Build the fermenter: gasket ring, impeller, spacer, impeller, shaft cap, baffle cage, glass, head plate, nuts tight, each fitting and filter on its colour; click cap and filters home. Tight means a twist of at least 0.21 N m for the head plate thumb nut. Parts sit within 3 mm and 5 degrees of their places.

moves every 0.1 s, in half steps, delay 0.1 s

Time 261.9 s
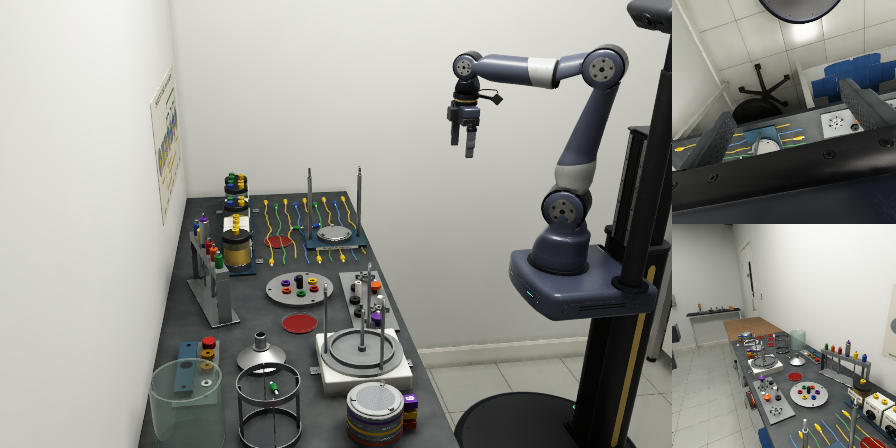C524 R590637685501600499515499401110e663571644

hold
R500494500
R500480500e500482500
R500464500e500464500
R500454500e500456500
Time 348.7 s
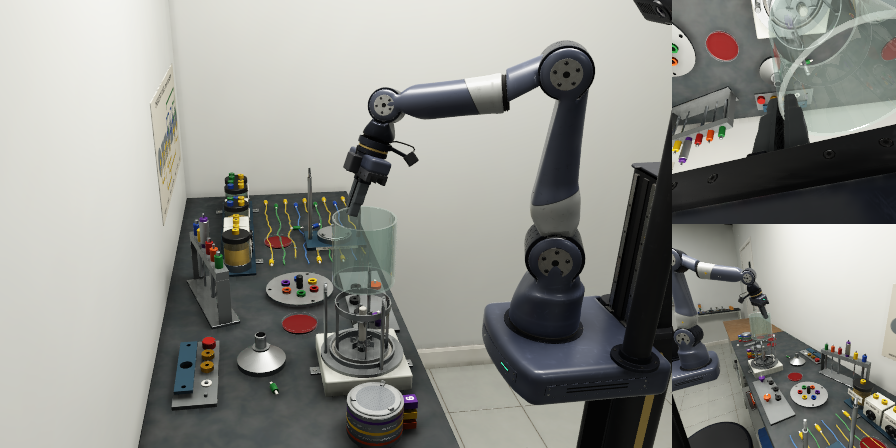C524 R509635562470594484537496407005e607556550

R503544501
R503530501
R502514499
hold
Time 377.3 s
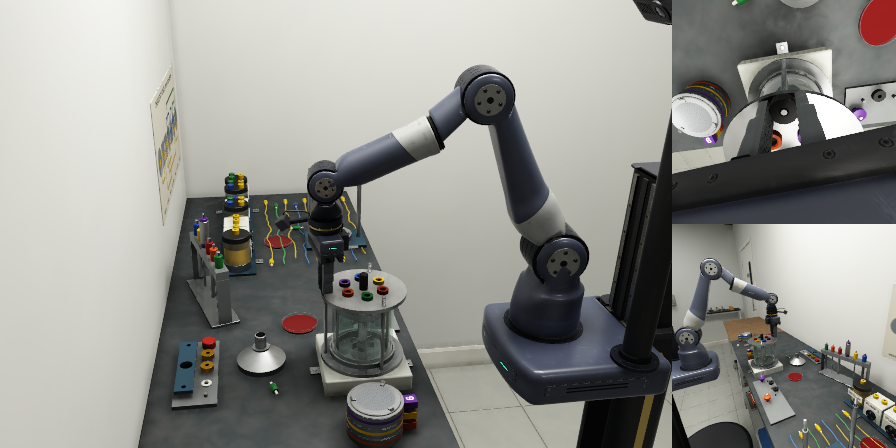C524 R497669545501600500474501597029e570567547

R501500502
R501500502500492500500
R501500502500450500500
R503498501500406500500
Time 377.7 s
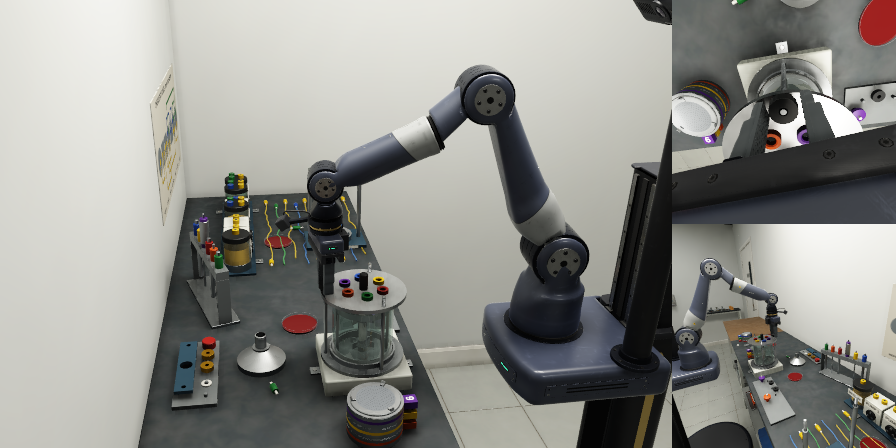C524 R497669545501600500472500596035e570567547

R503498501500384500500
R503498501500382500500
R500500500500380500500
R500500500500380500500
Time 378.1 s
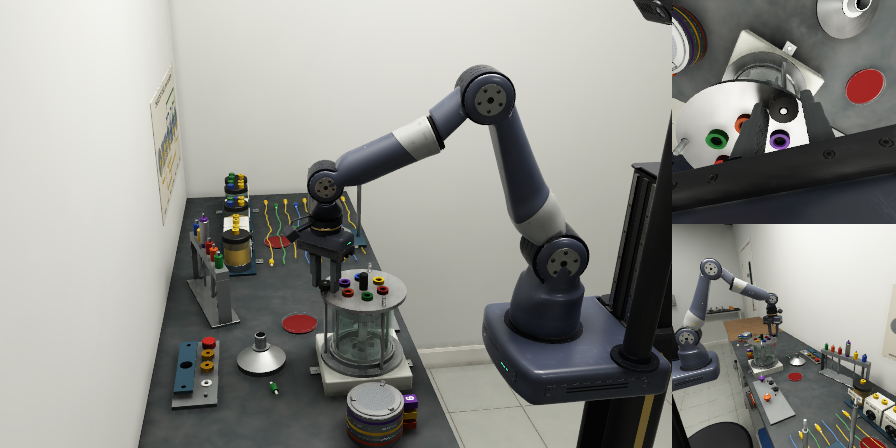C524 R497669546501600500412501548035e570567547

R503500501500380500500
R503498501500380500500
R501498502500380500500
R500498500500378500500
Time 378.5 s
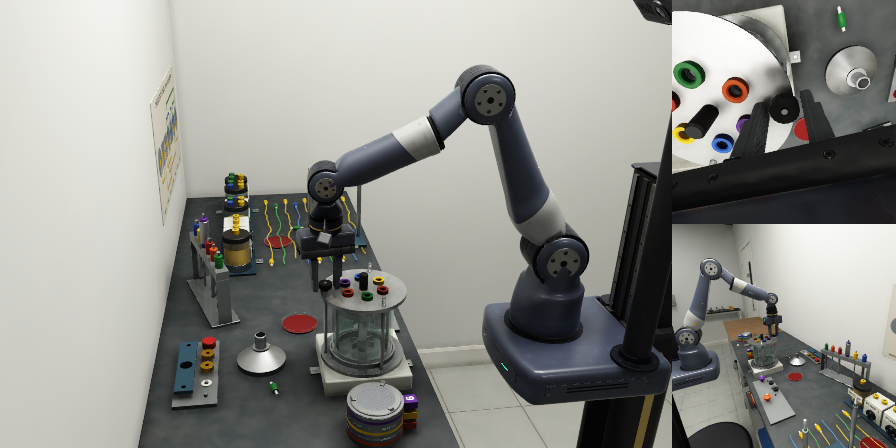C524 R497669545501600500407501463035e570567547

R503500501500380500500
R503500501500380500500
R503498501500380500500
R500498500500380500500
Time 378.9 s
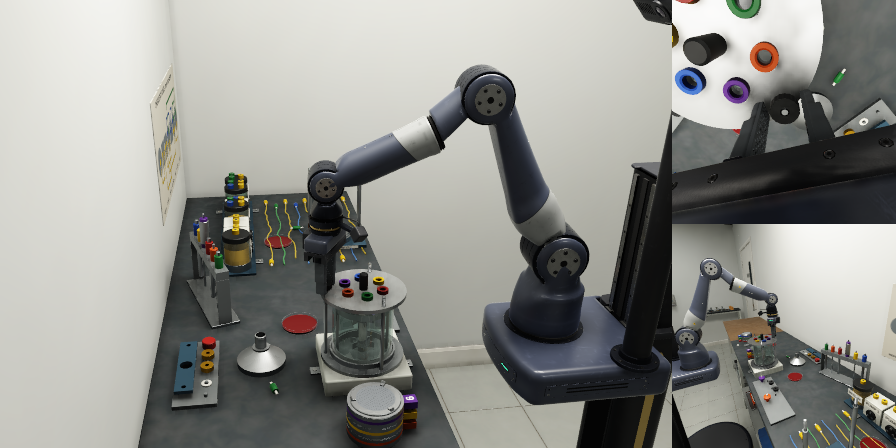C524 R497669546501600500483500401035e570567547

R501498502500380500500
R503500501502380499500
R503500501502380499500
R502498499500380500500
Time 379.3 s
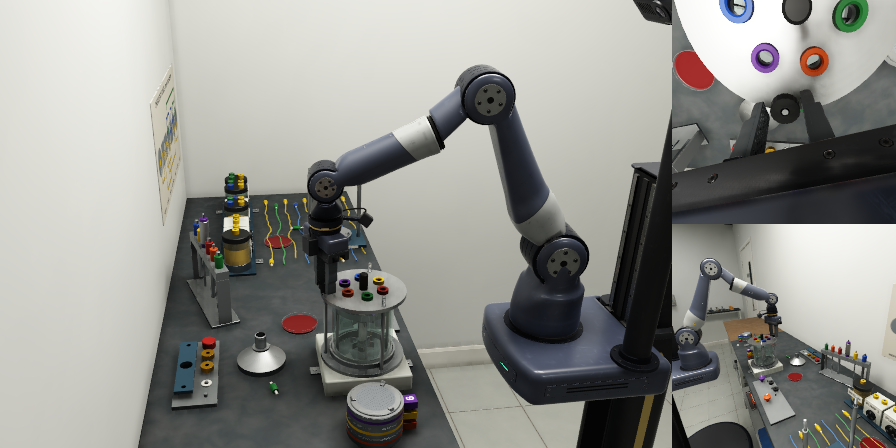C524 R497669546501600500557500418035e570567547

R500498500499382498500
R501500502500380500500
R501500502500378500500
R503498501500388500493
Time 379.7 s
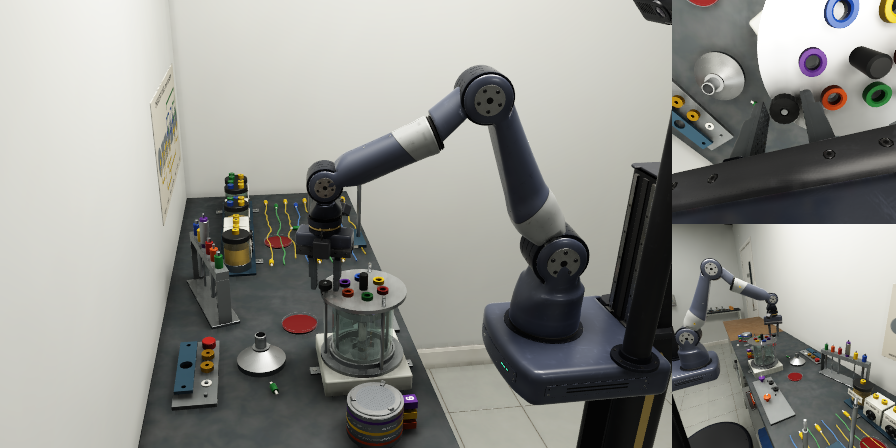C524 R497669545501600500600499493035e570567547

R503498501500430500500
R503500501500474500500
R502500499500496500493
hold
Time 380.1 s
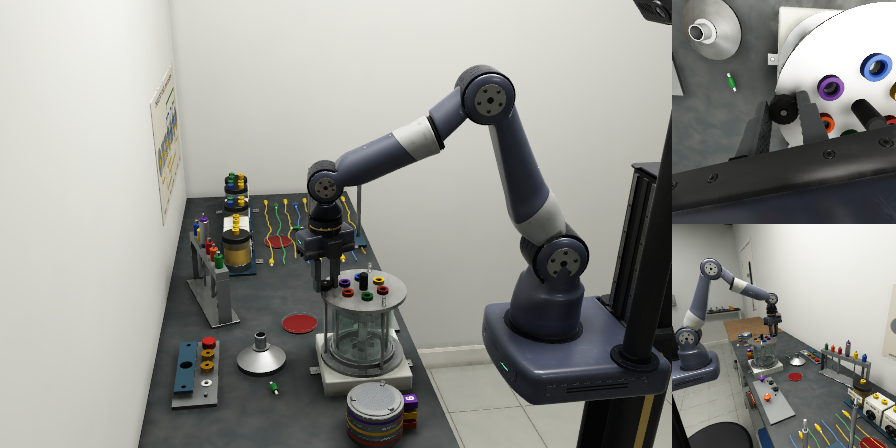C524 R497669546501600500589499546028e570567547

R503500501
R503500501500508500500
R503500501500550500493
R503500501500594500504
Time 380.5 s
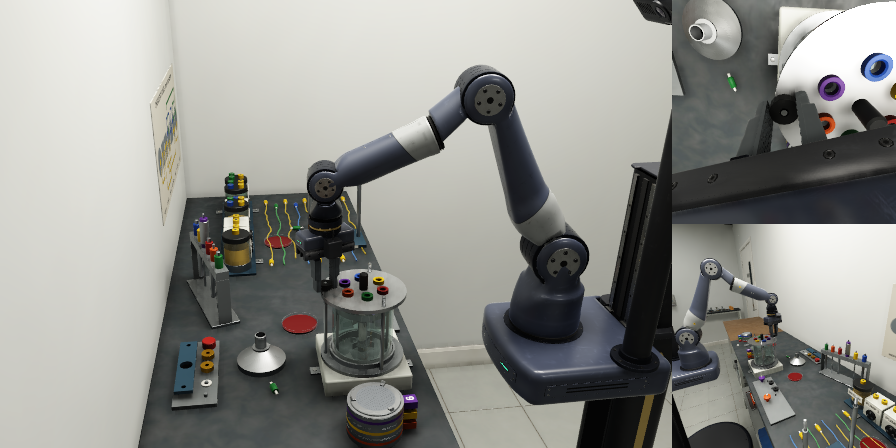C524 R497669545501600500590499544026e570567547

R503500501500616500500
R503500501500620500500
R502500499500620500500
R500500500501620502500
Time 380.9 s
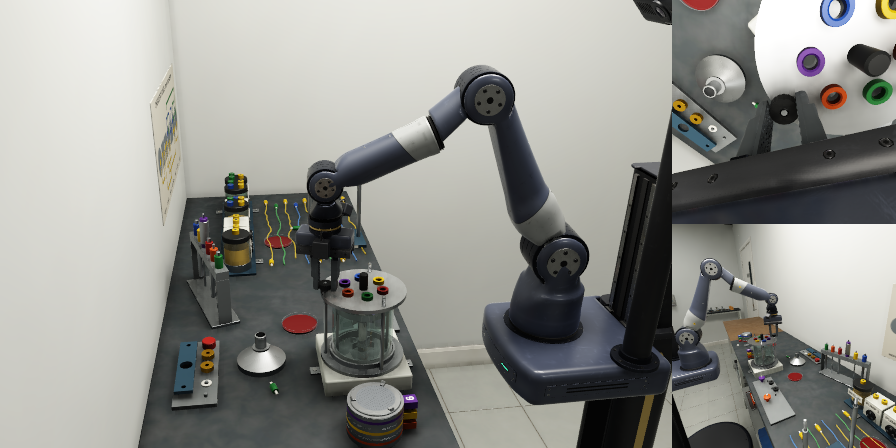C524 R497669545501600500594499467026e570567547

R501500502501620502500
R501498502500620500500
R501498502500620500500
R501498502501620502500
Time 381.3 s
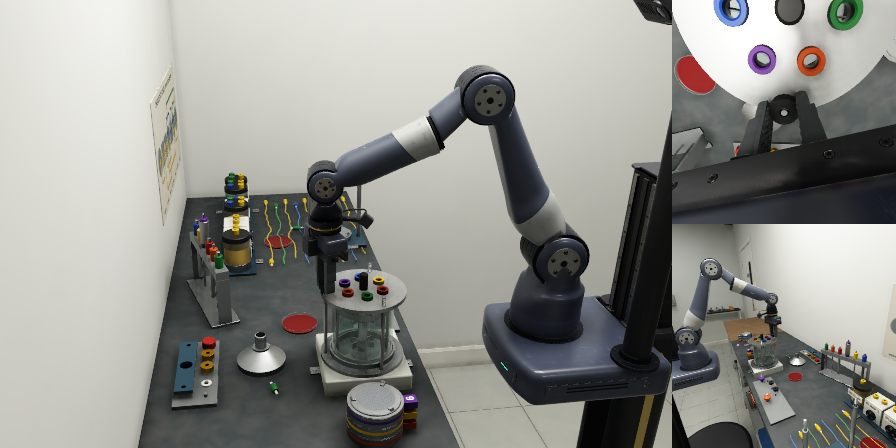C524 R497669545501600500534500406026e570567547

R501498502501620502500
R501498502501620502500
R501498502501622502500
R501498502500622500500
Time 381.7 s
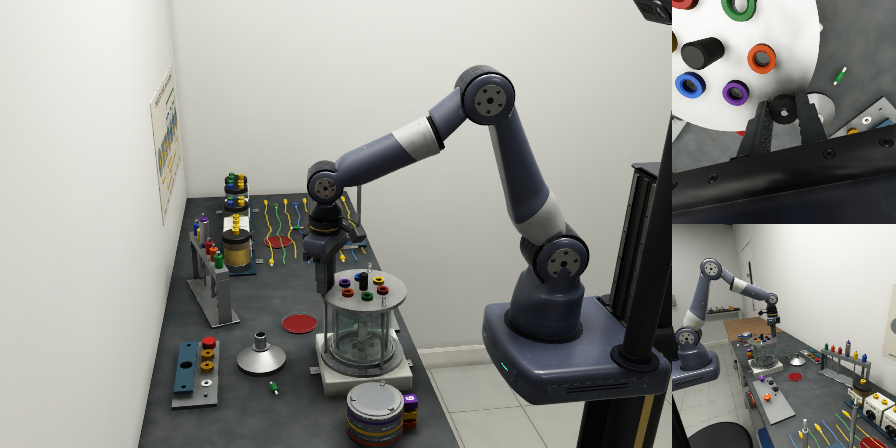C524 R497669545501600500448501415026e570567547

R501498502500620500500
R501498504500620500500
R501498504501620502500
R501498504502622499500
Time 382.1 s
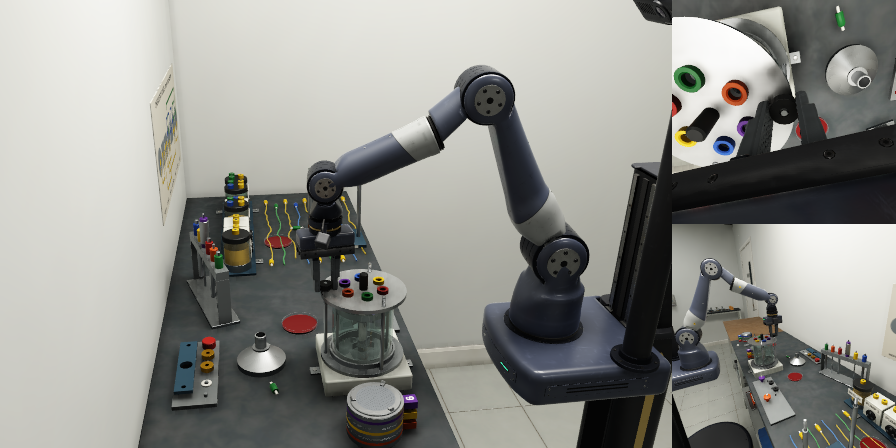C524 R497669545501600500401501487026e570567547

R501498504502620499500
R503498501500622500500
R501498502501620502500
R501498502501612502504
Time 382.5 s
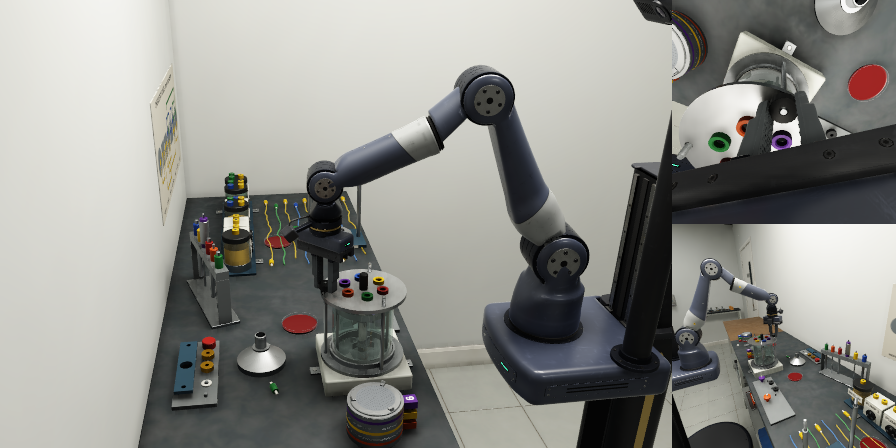C524 R497669545501600500429501570025e570567547

R501498502501570502500
R501498502501526502500
hold
hold
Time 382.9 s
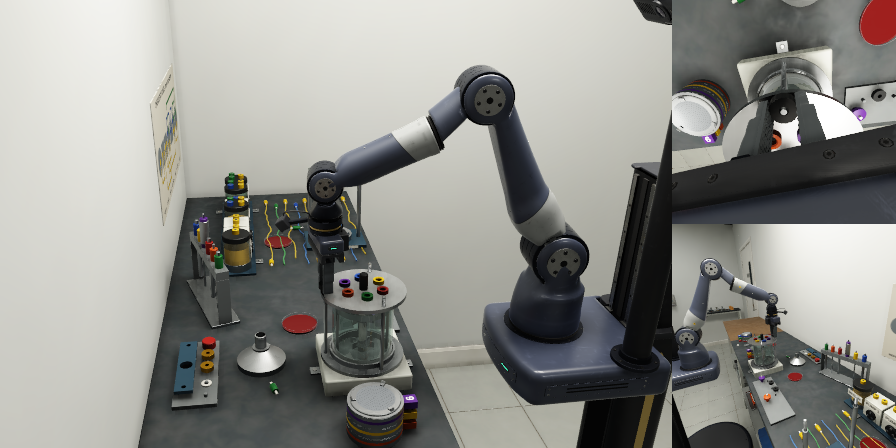C524 R497669545501600500475501597025e570567547

hold
hold
R501498502501498502510
hold
hold
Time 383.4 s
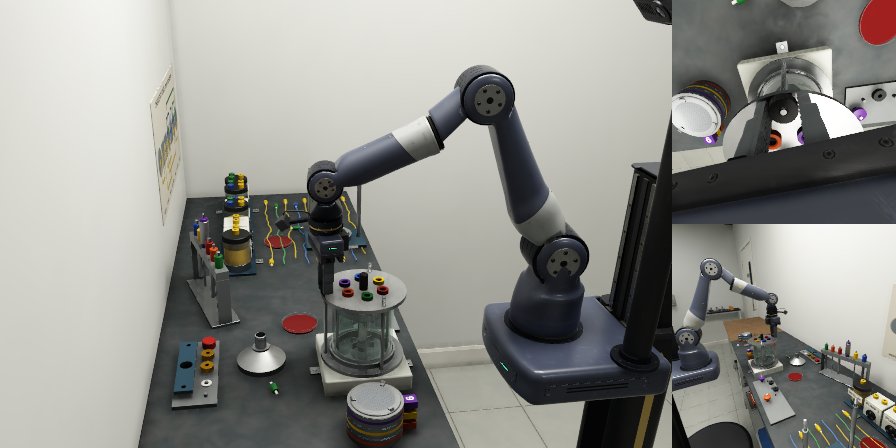C524 R497669545501600500474500597034e570567547

hold
R502500499500474500500
R503500501500426500500
R501498502500392500500
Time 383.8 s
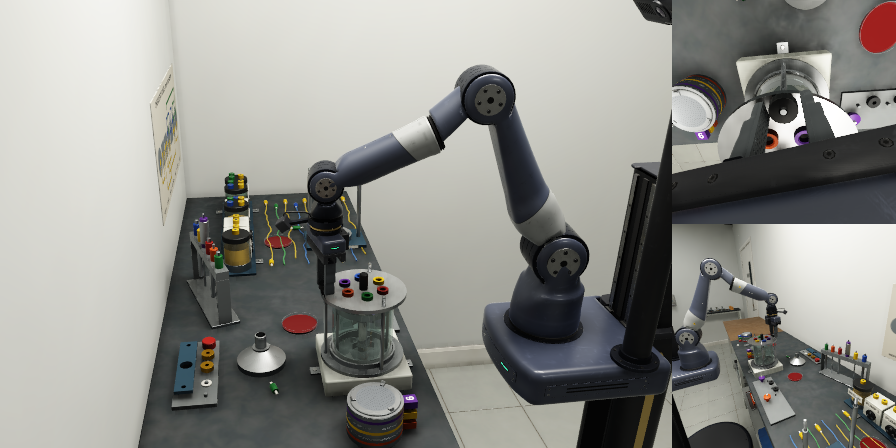C524 R497669545501600500460500592035e570567547

R501498502500382500500
R502500499500380500500
R502500499500378500500
R503498501500380500500
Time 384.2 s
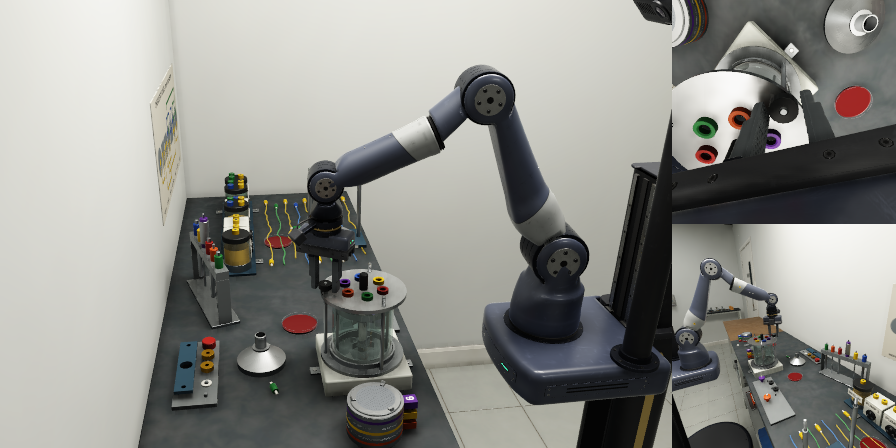C524 R497669545501600500404501528035e570567547

R501498502500380500500
R501500502500380500500
R503500501500382500500
R503498501500380500500
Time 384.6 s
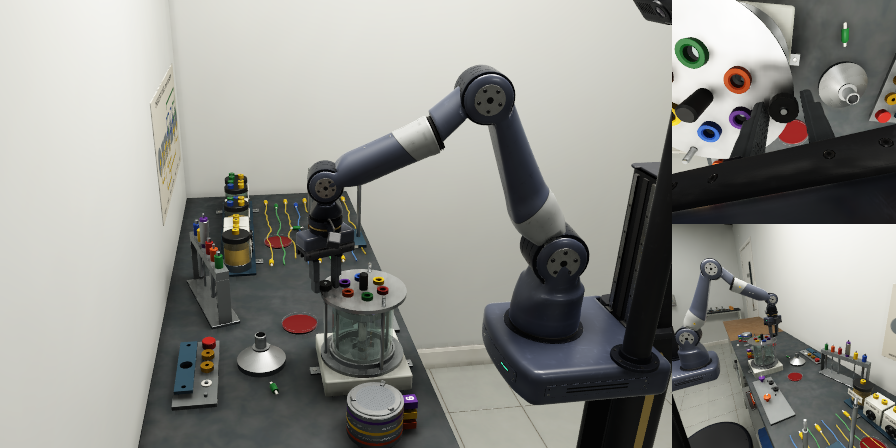C524 R497669546501600500425500434035e570567547

R502498499500380500500
R500498500502378499500
R501500502502380499500
R503500501500380500500
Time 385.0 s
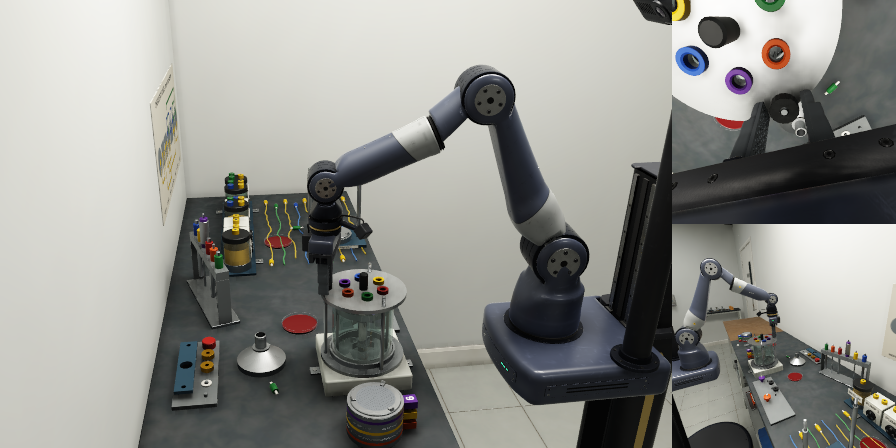C524 R497669545501600501494501400035e570567547

R503500501500380500500
R501498502500378500500
R500498500499380498500
R503498501499380498500
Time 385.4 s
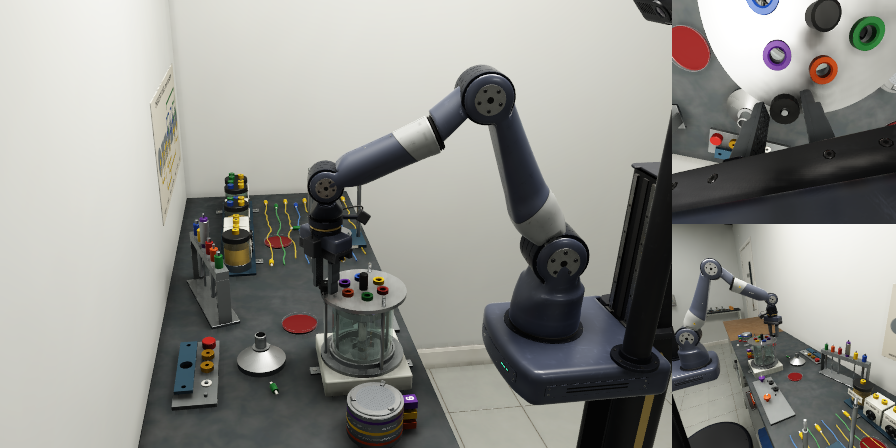C524 R497669546501600500574500433035e570567547

R503500501500380500500
R503500501500380500500
R502498499500380500500
R500498500500406500493
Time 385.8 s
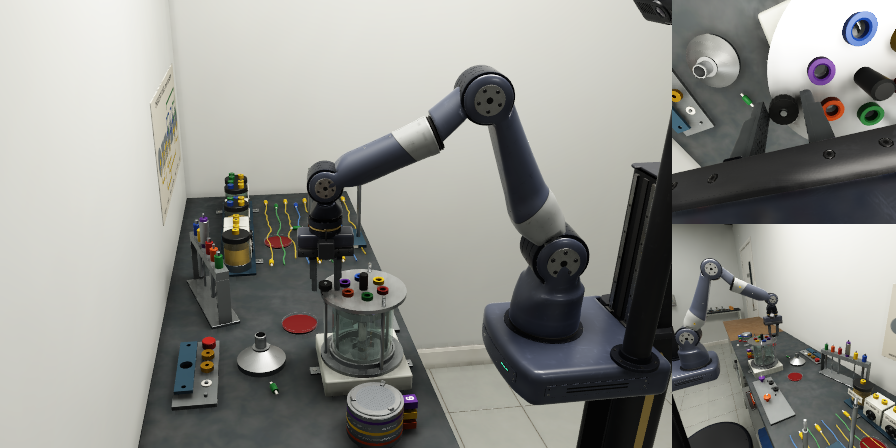C524 R497669545501600500599499516035e570567547

R501498502500454500500
hold
R503500501500500500493
hold
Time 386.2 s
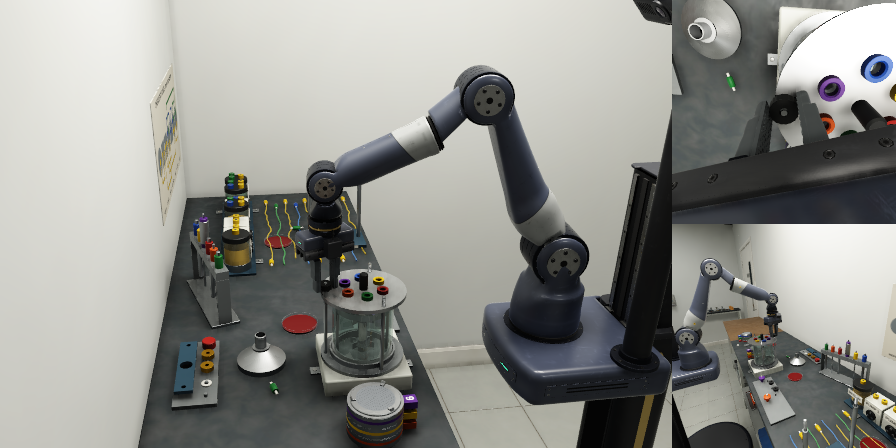C524 R497669545501600500589499546027e570567547

hold
R503500501500528500500
R503500501500576500493
R503500501501608502504
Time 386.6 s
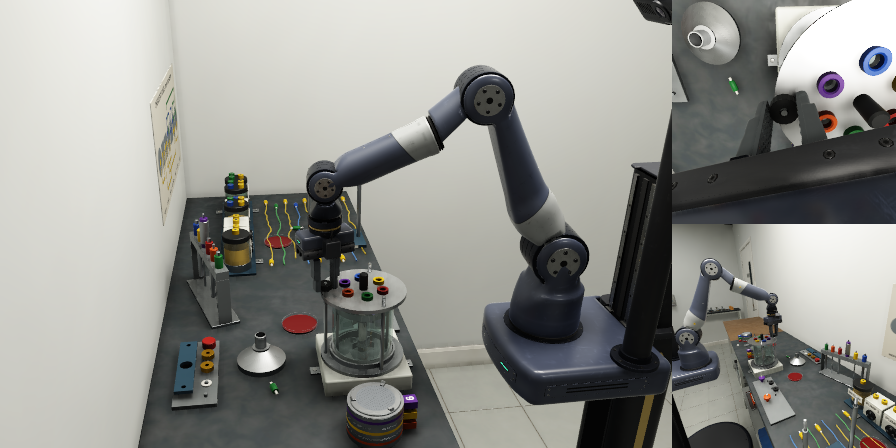C524 R497669546501600500595499532027e570567547

R503500501501618502500
R502500499500620500500
R502500499500620500500
R500500500501620502500
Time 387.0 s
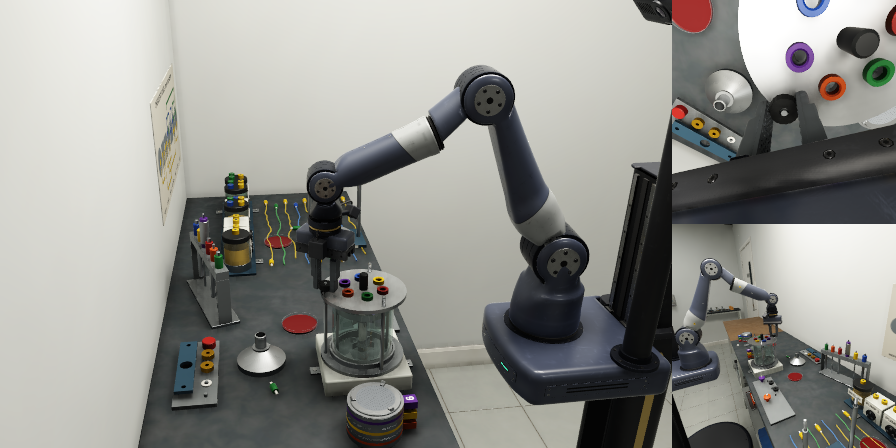C524 R497669545501600500585499447027e570567547

R501500502501620502500
R501500502501620502500
R501500502501620502500
R501500502501620502500
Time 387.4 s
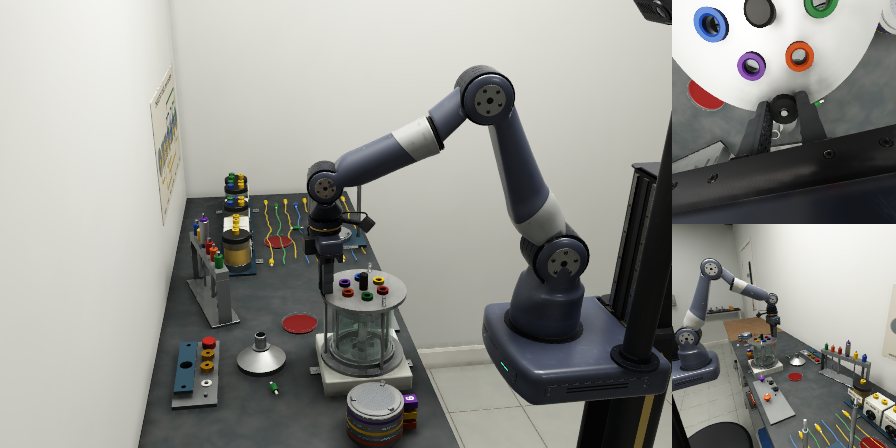C524 R497669545501600500512500401027e570567547

R501500502501620502500
R501500502501620502500
R501500502500620500500
R501500502500620500500
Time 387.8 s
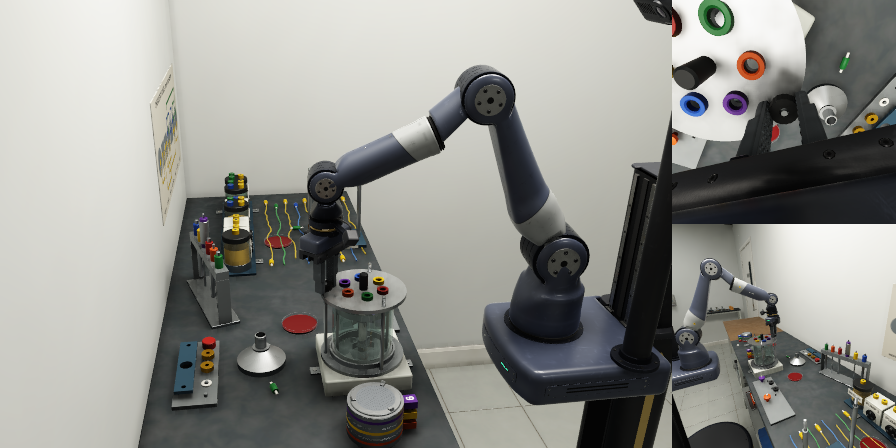C524 R497669545501600500430501429027e570567547

R501500504500620500500
R501498504500622500500
R501498504500622500500
R501498504500620500500
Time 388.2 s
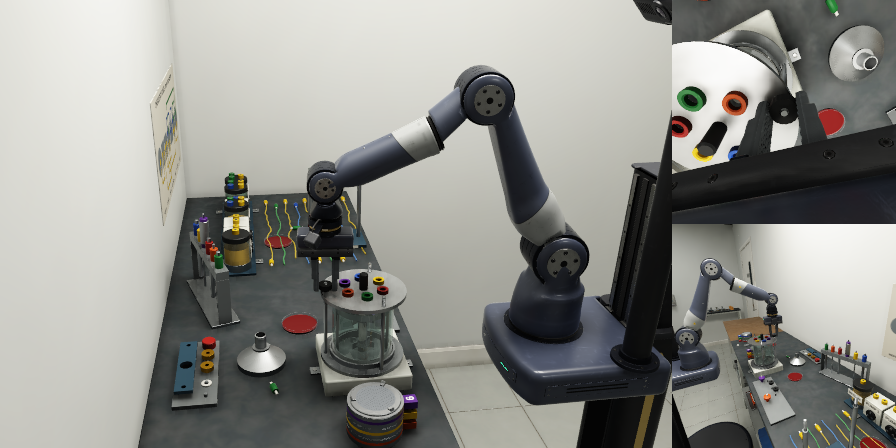C524 R497669545501600500401501510027e570567547

R501498504502620499500
R503498503502620499500
R503498503501622502500
R503498503501594502500
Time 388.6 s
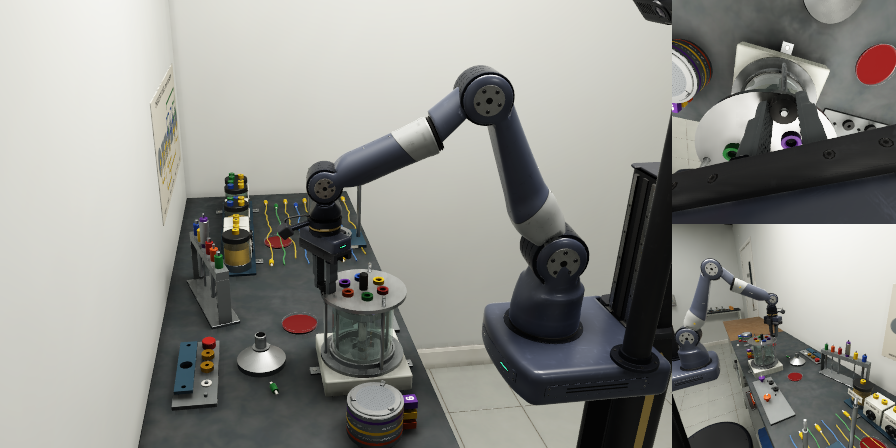C524 R497669545501600500446501584027e570567547

R503498503500544500500
R503498503502512499500
hold
hold
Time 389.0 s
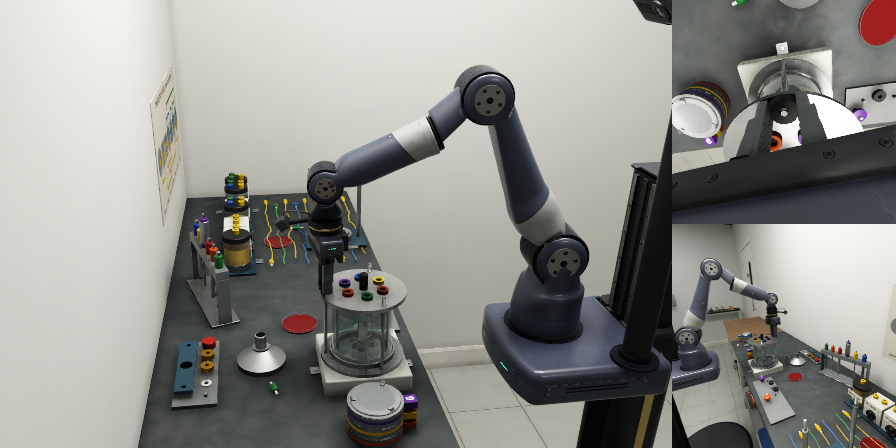C524 R496669545501600500475500597027e570567547

hold
R503498503500500500510
R503498503500498500508
hold
hold
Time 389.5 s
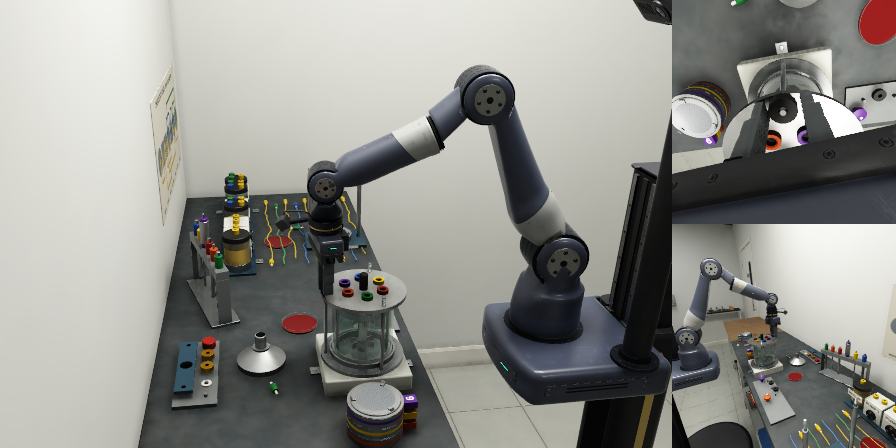C524 R497669546501600500475500597035e570567547

R502500499500474500500
R502500499500426500500
R500500500500392500500
R501498502500382500500
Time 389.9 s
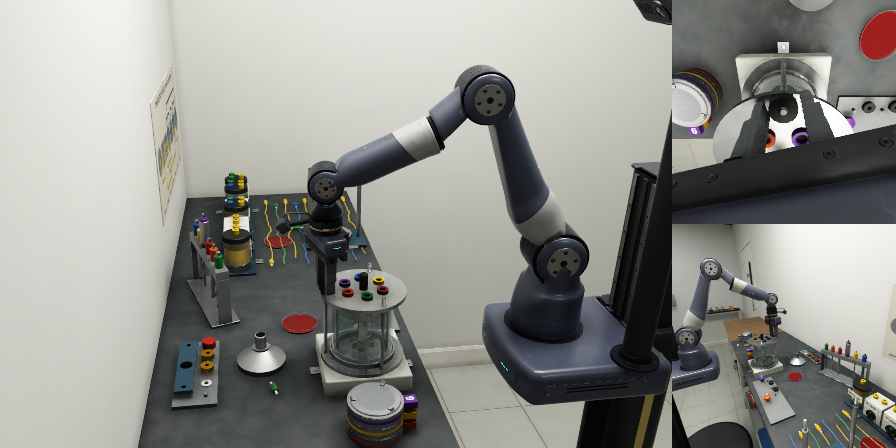C524 R497669545501600500451500587035e570567547

R503498501500382500500
R503498501500382500500
R503500501500380500500
R501500502500380500500
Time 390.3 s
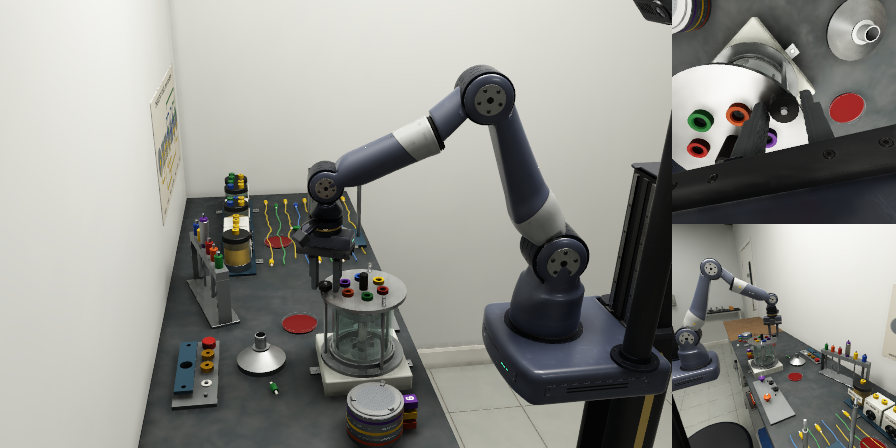C524 R497669545501600500402501518035e570567547

R501498502500380500500
R500498500500380500500
R502498499500380500500
R503500501500380500500
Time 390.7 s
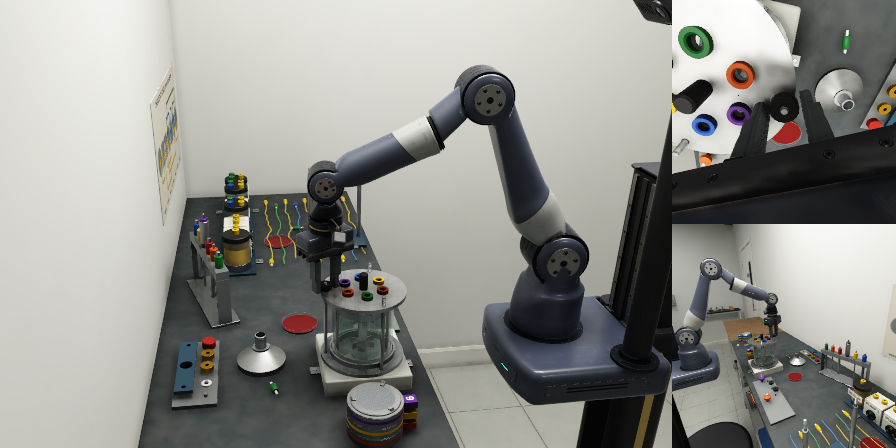C524 R497669546501600500425500434035e570567547

R503500501500382500500
R501498502502380499500
R500498500502380499500
R502500499500382500500
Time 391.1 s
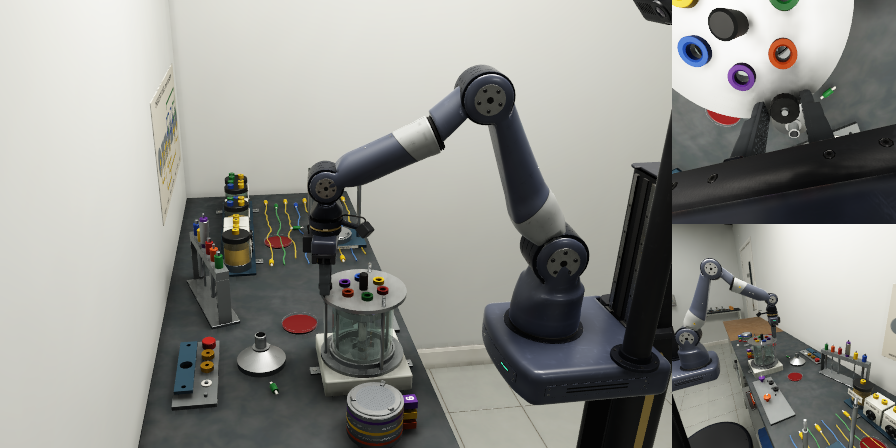C524 R497669546501600500504500400035e570567547

R503500501499382498500
R503498501500380500500
R501498502500380500500
R503498501500380500500
